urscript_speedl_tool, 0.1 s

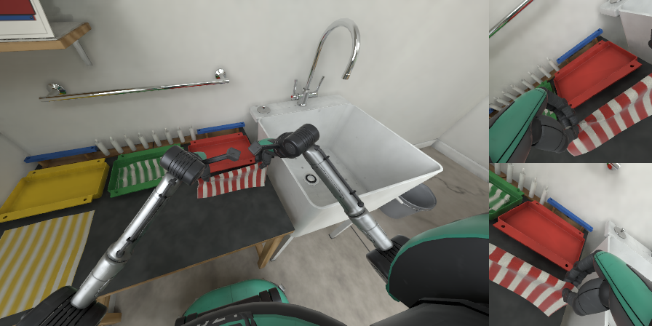R 71 433 375, -9 100 -3, -30 0 95, 0, tips 16 42 122, 23 57 125, 7 57 124, -10 43 56, -22 42 51. L -110 432 316, 8 100 4, 30 1 -96, 0, tips 16 -43 122, 23 -57 125, 6 -57 124, -10 -42 56, -22 -42 51. Base. Head -14 42. Camera 561, 2 75 66, 100 -3 0

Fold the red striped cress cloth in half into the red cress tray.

speedl(in_tool([0.006, 0.045, 0.014, 0.00, 0.00, 0.00]), a=5) # right
rq_move(254) # right
set_thumb([0.000, 0.000, 0.000]) # right
set_index([0.000, 0.000, 0.000]) # right
set_middle([0.000, 0.000, 0.000]) # right
set_ring([0.000, 0.000, 0.000]) # right
set_little([0.000, 0.000, 0.000]) # right
speedl(in_tool([-0.007, -0.047, 0.026, 0.00, 0.00, 0.00]), a=5) # left
rq_move(255) # left
set_thumb([0.000, 0.000, 0.000]) # left
set_index([0.000, 0.000, 0.000]) # left
set_middle([0.000, 0.000, 0.000]) # left
set_ring([0.000, 0.000, 0.000]) # left
set_little([0.000, 0.000, 0.000]) # left
set_base([0.000, 0.000, 0.00])
set_head([0.00, 0.00])
